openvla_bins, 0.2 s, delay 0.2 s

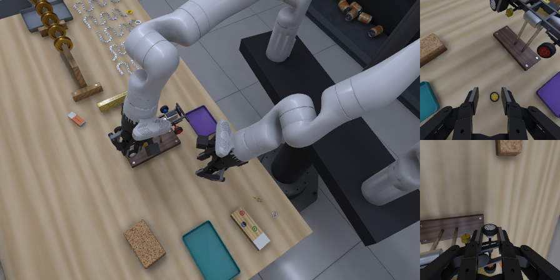R -208 20 769, -32 60 73, -78 27 -57, 25. L -17 66 792, -63 34 70, 6 -88 48, 40. Camera 828, 7 -48 -88

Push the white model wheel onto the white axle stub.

127 128 128 128 128 129 105 128 128 128 128 128 128 119
